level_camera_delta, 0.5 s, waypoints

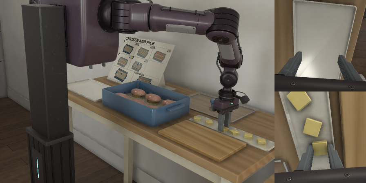R 371 538 1193, 0 100 0, -79 0 -62, 29. L -207 407 1667, 0 100 0, -73 0 -68, 76. Base. Camera 560, 1 31 95, 100 -2 0

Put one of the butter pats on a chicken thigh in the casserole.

R483438516500500500497 L500500500500500500500 B500500500
